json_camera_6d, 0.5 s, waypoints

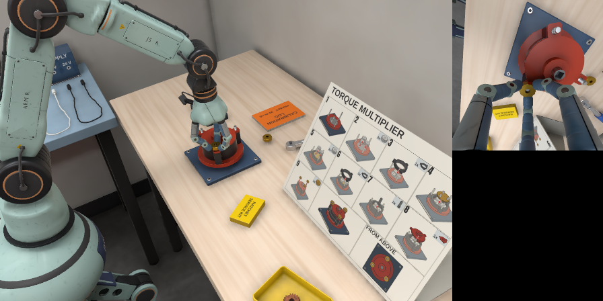R -29 -17 1148, 14 77 62, 93 -31 18, 21, tips 0 -18 146, 16 9 146, -16 10 146. Base. Camera 791, -14 -77 -62
{"arm": {"position": [-0.029, -0.017, 1.148], "rotation": [-0.328, -0.551, 0.768, 0.934, -0.312, 0.175], "gripper": 0.021, "thumb": [0.000, -0.018, 0.146], "index": [0.016, 0.009, 0.146], "middle": [-0.016, 0.010, 0.146]}, "base": [0.000, 0.000, 0.000]}

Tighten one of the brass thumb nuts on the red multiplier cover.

{"arm": {"position": [-0.029, -0.018, 1.148], "rotation": [0.750, -0.490, 0.443, 0.646, 0.403, -0.648], "gripper": 0.006, "thumb": [0.000, 0.003, 0.134], "index": [-0.012, -0.006, 0.127], "middle": [0.010, -0.007, 0.128]}, "base": [0.000, 0.000, 0.000]}
